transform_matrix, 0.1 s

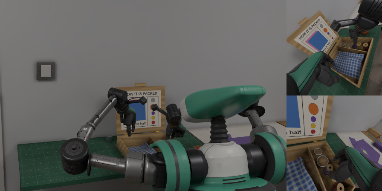R 560 -14 855, 19 9 -98, 63 -77 5, 23, tips 15 20 124, 15 73 125, 6 44 74, -10 40 65, -21 38 58. L 524 199 930, -7 -11 -99, -83 55 0, 22, tips 15 -21 124, 15 -73 125, 7 -43 74, -10 -40 66, -21 -39 60. Base. Camera -776 644 1502, 90 -34 -28, -33 -94 8
right matrix: 0.749 0.634 0.192 0.560 0.629 -0.772 0.093 -0.014 0.207 0.052 -0.977 0.855; gripper: 0.023; thumb: 0.015 0.020 0.124; index: 0.015 0.073 0.125; middle: 0.006 0.044 0.074; ring: -0.010 0.040 0.065; little: -0.021 0.038 0.058
left matrix: -0.551 -0.832 -0.068 0.524 -0.825 0.555 -0.107 0.199 0.126 -0.003 -0.992 0.930; gripper: 0.022; thumb: 0.015 -0.021 0.124; index: 0.015 -0.073 0.125; middle: 0.007 -0.043 0.074; ring: -0.010 -0.040 0.066; little: -0.021 -0.039 0.060
base: 0.000 0.000 0.000

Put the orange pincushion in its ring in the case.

right matrix: 0.702 0.694 0.161 0.557 0.690 -0.718 0.087 -0.033 0.176 0.050 -0.983 0.879; ring: -0.010 0.041 0.065; little: -0.021 0.039 0.059
left matrix: -0.551 -0.832 -0.069 0.506 -0.825 0.555 -0.106 0.198 0.127 -0.001 -0.992 0.947; little: -0.021 -0.040 0.060
